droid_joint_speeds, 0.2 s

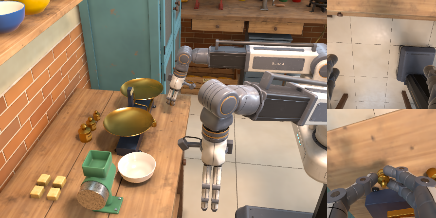R joints 0 90 126 -3 -77 -78, 651 -178 70, 22 -5 -97, 20 98 0, 9, tips 0 -13 145, 12 11 146, -12 15 147. L joints 40 112 161 0 -112 50, 462 520 284, 0 0 -100, 0 -100 0, 126, tips 0 75 145, 12 -74 147, -12 -74 147. Torso joints 664. Camera 479 1120 896, 14 -82 -55, -99 -15 -1

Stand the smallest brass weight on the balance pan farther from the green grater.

[0.02, 0.41, 0.013, 0.04, -0.42, 0.00, 1.00, 0.000, 0.000, 0.000, 0.000, 0.000, 0.000, 0.000, 0.000, 0.000, 0.00, 0.00, 0.000, 0.00, 0.00, 0.00, 0.00, 0.000, 0.000, 0.000, 0.000, 0.000, 0.000, 0.000, 0.000, 0.000, 0.000]
